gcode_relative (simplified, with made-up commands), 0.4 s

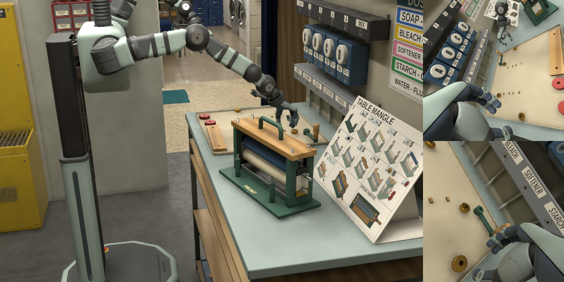R 688 -195 947, 1 0 -100, 96 28 0, 36, tips 13 15 104, 20 64 105, 5 63 105, -8 34 56. L 458 276 1145, 3 1 -100, -75 66 -2, 30, tips 13 -18 104, 20 -60 105, 6 -61 105, -8 -34 56. Base. Camera 167 -1890 1605, 13 92 -38, 99 -15 -3

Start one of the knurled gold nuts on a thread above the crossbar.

T1 G91 G1 X-1.3 Y6.8 Z-54.3 A0.0 B0.0 C0.0 S36.1
T2 G91 G1 X0.0 Y0.0 Z0.0 A0.0 B0.0 C0.0 S29.5
